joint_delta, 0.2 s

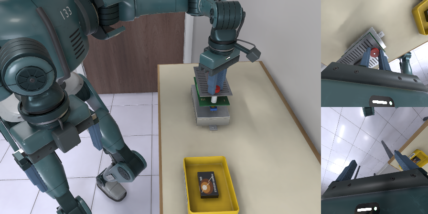R joints 109 42 -92 114 -73 93 -108, 391 -144 946, 0 0 -100, 0 100 0, 110. L joints 81 61 -70 108 89 -102 -142, 433 292 889, 0 0 -100, -14 -99 0, 23. Torso joints 277. Base. Camera 710 -232 1325, -52 54 -66, 74 67 -3

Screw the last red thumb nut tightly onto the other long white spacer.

L500500500500500500512477 B500500500
